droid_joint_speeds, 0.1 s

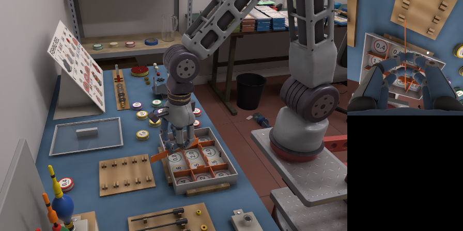R joints -3 12 124 1 41 70, 746 28 74, 5 2 -100, 38 -93 0, 0, tips 18 -5 145, 18 6 146, -18 5 146, -18 -6 145. Torso joints 262. Camera 903 634 583, -20 -82 -54, -97 24 0

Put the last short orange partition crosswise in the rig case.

[-0.06, -0.33, 0.46, -0.08, -0.23, 1.04, 1.00, 0.000, 0.000, 0.000, 0.000, 0.000, 0.000, 0.000, 0.000, 0.000, 0.000, 0.000, 0.000, 0.000]
